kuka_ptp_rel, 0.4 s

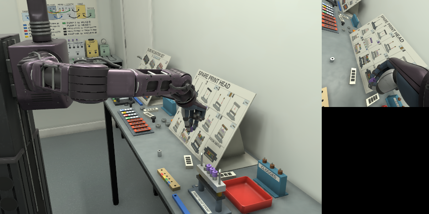R joints 100 57 -108 98 104 -44 -17, 527 -183 168, 0 0 -100, 62 78 0, 7, tips 13 29 104, 20 49 105, 5 48 105, -8 35 47, -18 35 42. Torso joints 715. Base. Camera 373 -1098 559, 6 94 -33, 100 -7 -3

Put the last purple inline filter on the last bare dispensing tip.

PTP_REL {A1 4.50, A2 6.46, A3 -3.74, A4 -3.43, A5 -3.46, A6 -0.63, A7 8.47}
GRIP(0.0)
